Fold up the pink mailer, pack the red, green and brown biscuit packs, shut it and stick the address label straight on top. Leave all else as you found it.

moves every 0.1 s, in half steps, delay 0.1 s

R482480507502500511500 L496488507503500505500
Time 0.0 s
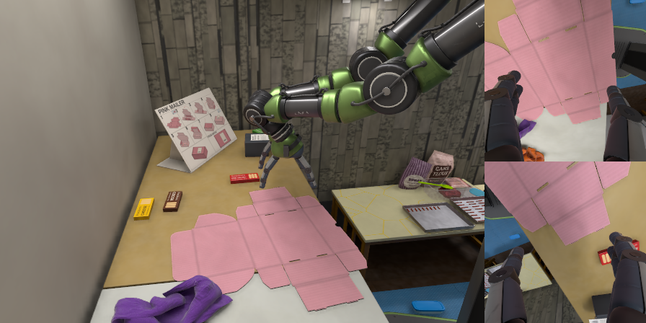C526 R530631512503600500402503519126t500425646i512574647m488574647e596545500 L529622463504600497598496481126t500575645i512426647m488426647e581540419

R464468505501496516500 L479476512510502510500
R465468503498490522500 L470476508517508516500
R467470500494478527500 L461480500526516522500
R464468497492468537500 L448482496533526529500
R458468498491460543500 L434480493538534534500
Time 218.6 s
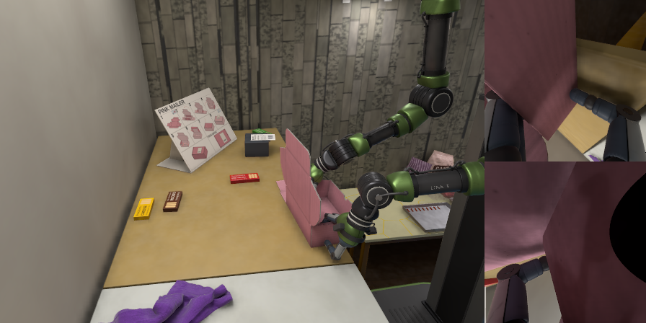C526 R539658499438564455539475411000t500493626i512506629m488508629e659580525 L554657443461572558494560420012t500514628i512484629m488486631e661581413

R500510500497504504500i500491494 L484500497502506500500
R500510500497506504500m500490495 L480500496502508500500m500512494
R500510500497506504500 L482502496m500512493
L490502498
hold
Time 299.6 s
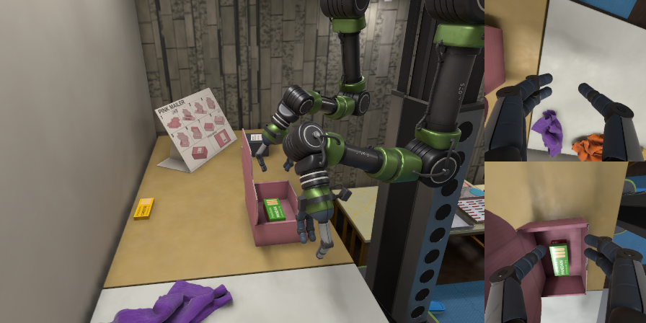C526 R523625500500600500599500512058t500461645i512537646m488537646e606589561 L536625400500600500528500404039t500529646i512473647m488472647e616593436

R506472501e478476469 L502472502e463464490
hold
hold
R504502499
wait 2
B497502495
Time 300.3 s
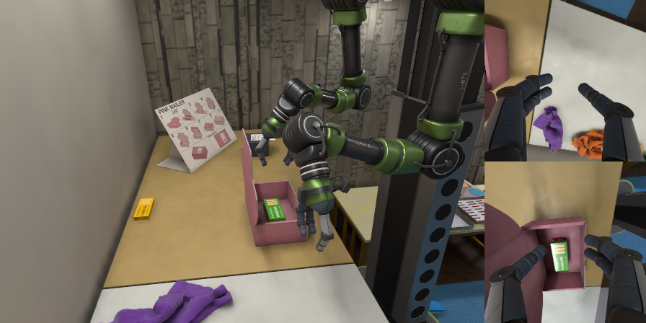C526 R523620500500600500599500512058t500461645i512537646m488537646e607583561 L535620400500600500528500404039t500529646i512473647m488472647e616587436

B488508481
B477517462
B469523450
B468524449
B474519459
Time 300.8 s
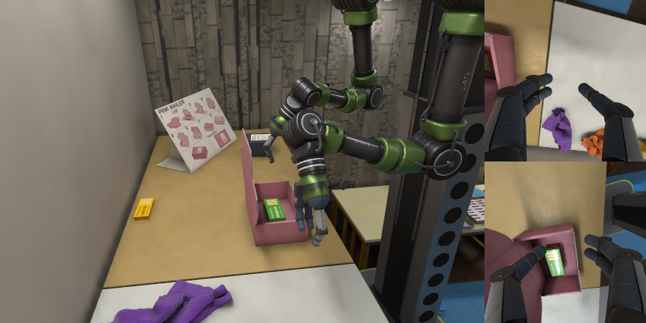C526 R530621505501600500600499504058t500461645i512537646m488537646e623583559 L535620405501600500521500402039t500529646i512473647m488472647e621587434

B485511476
hold
hold
hold
hold
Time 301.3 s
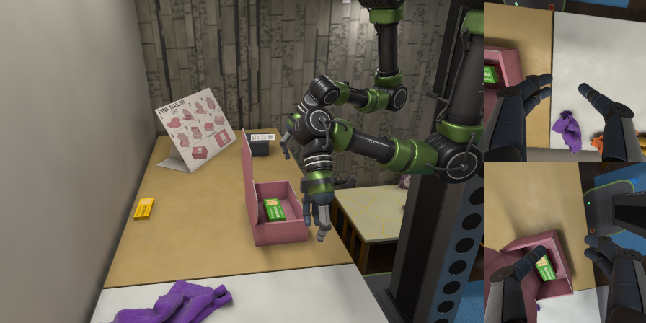C526 R542620509500600500600500494058t500461645i512537646m488537646e636584555 L537621409500600500511500401039t500529646i512473647m488472647e623587431

hold
L515498497
hold
hold
hold
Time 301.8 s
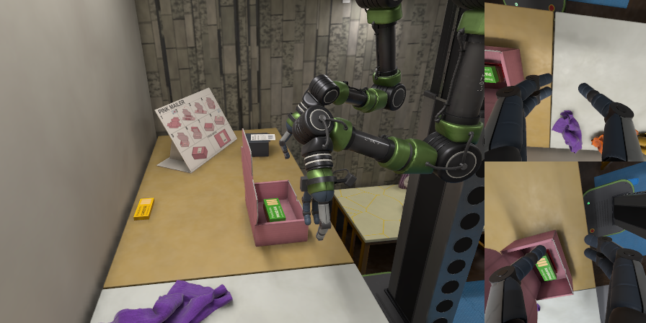C526 R544620510500600500600500494058t500461645i512537646m488537646e636583556 L539620409500600500511500401039t500529646i512473647m488472647e624587431

hold
hold
hold
hold
R489490506496502501500t500505500i500495500m500495500 L497490505504514501500
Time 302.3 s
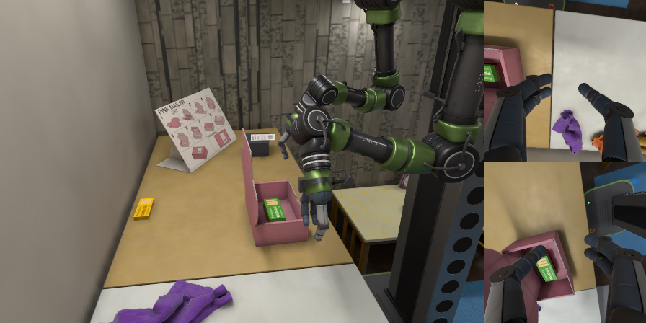C526 R543620510500600500600500494058t500461645i512537646m488537646e636583556 L538620409500600500511500401039t500529646i512473647m488472647e624587431

R471482512490504500500 L485482511509530504500
R447466522482506500500t500505500i500495500m500495500 L473468521515552507500
R431458529475506501500t500505500i500495500m500495500 L465458530518570512500
R419450535473506501500t500505500i500495500m500495500 L460450535521582517500
R415446536471504502500i500497500m500497500 L458448536523586519500
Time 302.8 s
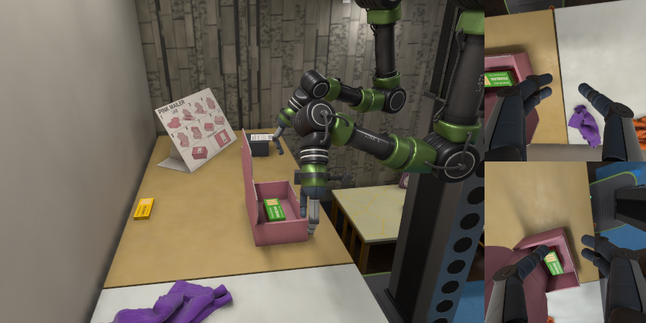C526 R535616512500600492600499492048t500467645i512532647m488532647e634585550 L534616412498600507488507401039t500529646i512473647m488472647e624587431

R413444537471504502500t500512497i500491498m500491498 L456448536522588523500
R411446537469502502500t500504499i500497499m500497499 L454448536521586527500
R409448535471500502500t500499500i500500501m500501500 L452448535520586531500
R408452530471498502500t500495502i500503501m500503501 L448452534520584533500
R405460515475496503500 L441458531519584537500
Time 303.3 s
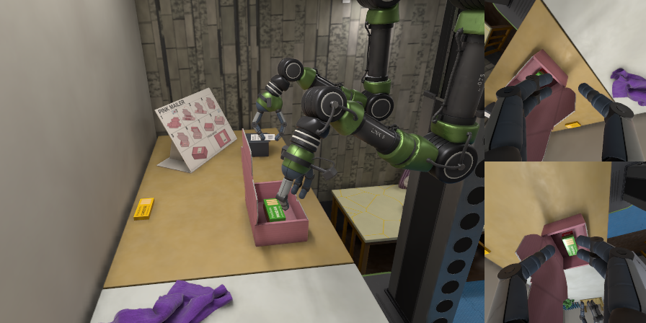C526 R519605518499596473599498490032t500476644i512525646m488525645e618587541 L525606419494597524437514424039t500529646i512473647m488472647e622587430

R404472501479494504500 L433468527519578537500
R415484489487494503500 L426480522514558529500
R434492484 L425488515509534518500
R460498486 L447496510
L474500505501506504500
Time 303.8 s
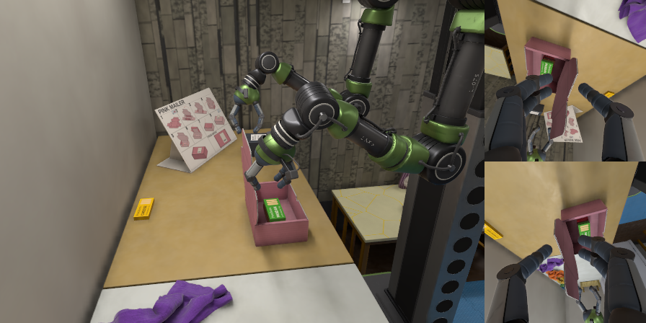C526 R499598520499591458600498494040t500471646i512528647m488528646e599586541 L510598426489591540405502469039t500529646i512473647m488472647e613586428

R496500497500500502500
R504500501 L502500500
hold
hold
hold
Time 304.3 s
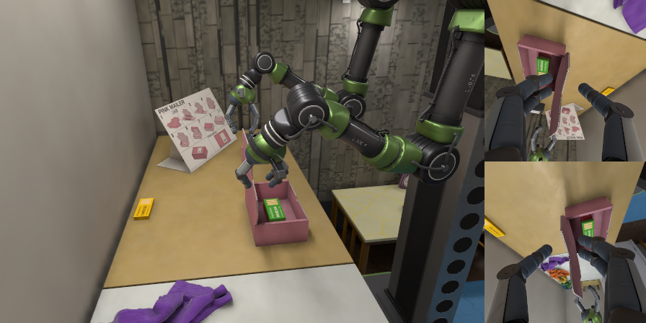C526 R496598518498591458600499494040t500471646i512528647m488528646e597586541 L506598426489591541404501472039t500529646i512473647m488472647e610586427

hold
R502504500 L502502498
hold
R502502502
hold
L502502500
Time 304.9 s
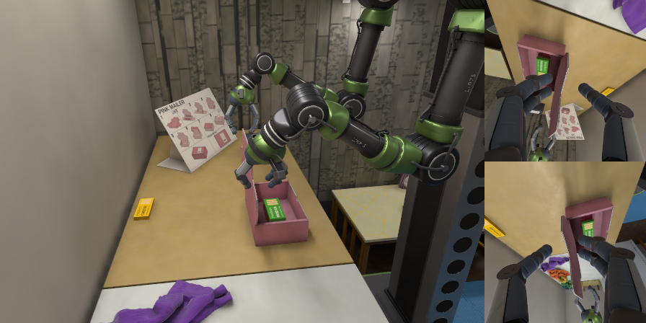C526 R496598519498591458600499494040t500471646i512528647m488528646e597586541 L506598426489591541404501472039t500529646i512473647m488472647e610586427

R502502500
hold
R503510496t500506500i500495500m500495500 L501510504t500494500i500505500m500506500
R502524488 L500524510
R500544478t500506500i500495500 L496544518t500494500i500505500
R498562469t500505500i500495500m500495500 L495562525500498500500t500495500i500505500m500505500
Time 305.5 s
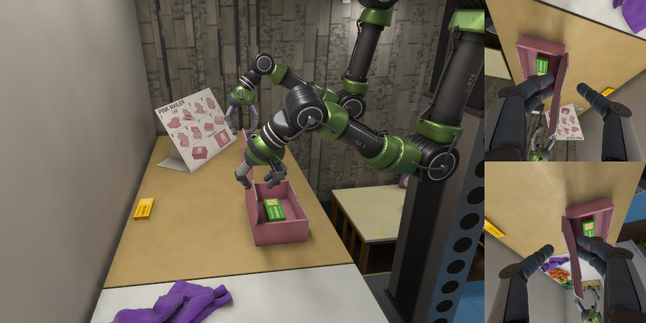C526 R495600518498591458600499494033t500475646i512525647m488525646e597586541 L506599427489591541404501472032t500525646i512476647m488476647e610586427

R499570467t500501500i500499500m500500501 L492570527t500492497i500506498m500506498
R500564469t500508498i500495499m500495499 L495564525t500498500i500503500m500503500
R500546480t500501500i500498500m500497500 L496546518500500500500t500493498i500505499m500505499
R500526488t500506498i500495499m500495499 Lt500502501i500499501m500499501
Rt500498501i500500501m500499501
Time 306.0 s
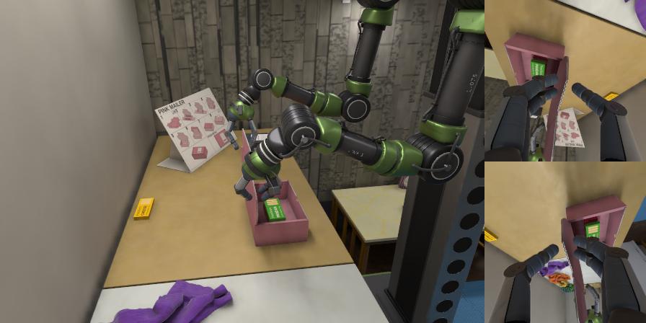C526 R495611512498591458600499494020t500482645i512519646m488520646e600587540 L504611431489591541404501471019t500518645i512482646m488482646e613587429

hold
Rt500497501m500501500 Li500499500m500499500
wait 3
R504500501
L504500501
hold
R504500501
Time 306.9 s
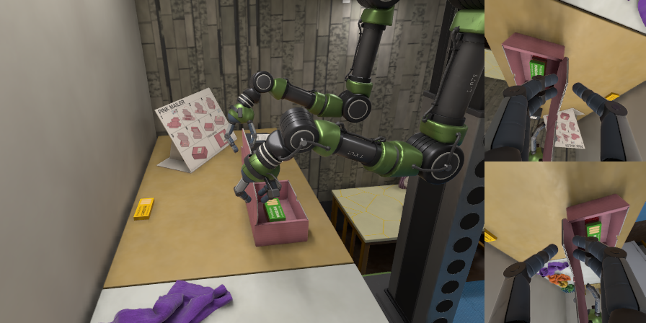C526 R494612511498591458600499494022t500480646i512519647m488519646e601587540 L504612432489591541404501471022t500520645i512481647m488481647e613587429

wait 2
R504502501t500505500i500494499m500496500 Lt500496500i500505500m500505500
hold
Rt500505500i500494500m500496500 Lt500495500i500505500m500505500
Rt500505500i500495500m500496500 Lt500495500i500505500m500505500
Rt500505500i500495500m500496500 Lt500496500i500505500m500505500
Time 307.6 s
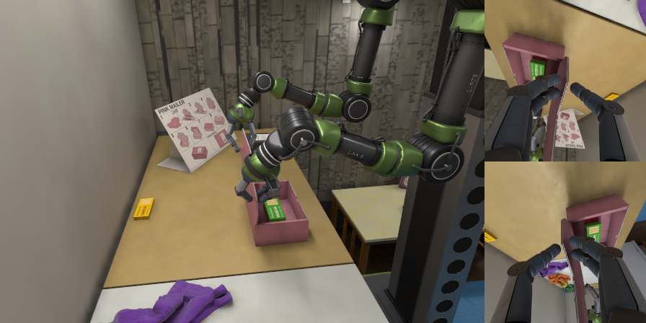C526 R495612512498591458600499494012t500485646i512514647m488515646e601587540 L504612432489591541404501471013t500516645i512485647m488486647e614587429

Rt500505500i500495500m500496500 Lt500495500i500505500m500505500
Rt500505500i500495500m500496500 Lt500495500i500505500m500505500
Rt500505500i500495500m500496500 Lt500495500i500505500m500506500
Rt500503500i500495500m500495500 Lt500498500i500505500m500501500
Rt500506497i500496498m500496498 Lt500495498i500503499m500505498
